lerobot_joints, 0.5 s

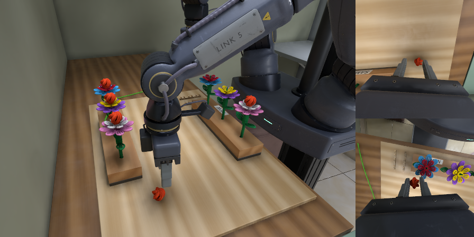R joints -35 17 -17 115 -15 64 13, 346 -140 191, -12 -3 -99, -25 97 0, 26. L joints -7 51 -5 75 -19 57 4, 572 178 76, -2 -1 -100, 18 98 -1, 43. Torso joints 509. Base. Camera 681 512 432, -32 -79 -53, -93 37 2
{"right_j1.pos": -35.5, "right_j2.pos": 17.1, "right_j3.pos": -17.5, "right_j4.pos": 114.5, "right_j5.pos": -14.9, "right_j6.pos": 63.6, "right_j7.pos": 13.1, "right_grip.pos": 23, "left_j1.pos": -7.0, "left_j2.pos": 51.0, "left_j3.pos": -5.3, "left_j4.pos": 75.3, "left_j5.pos": -18.5, "left_j6.pos": 57.4, "left_j7.pos": 3.8, "left_grip.pos": 39, "t1.pos": 509.5, "forward.pos": 0.0, "left.pos": 0.0, "turn_left.pos": 0.0}

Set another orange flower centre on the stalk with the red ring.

{"right_j1.pos": -35.5, "right_j2.pos": 17.1, "right_j3.pos": -17.4, "right_j4.pos": 114.5, "right_j5.pos": -14.9, "right_j6.pos": 63.6, "right_j7.pos": 13.1, "right_grip.pos": 22, "left_j1.pos": -4.4, "left_j2.pos": 54.0, "left_j3.pos": -4.3, "left_j4.pos": 70.4, "left_j5.pos": -19.6, "left_j6.pos": 57.9, "left_j7.pos": -2.6, "left_grip.pos": 39, "t1.pos": 509.5, "forward.pos": 0.0, "left.pos": 0.0, "turn_left.pos": 0.0}
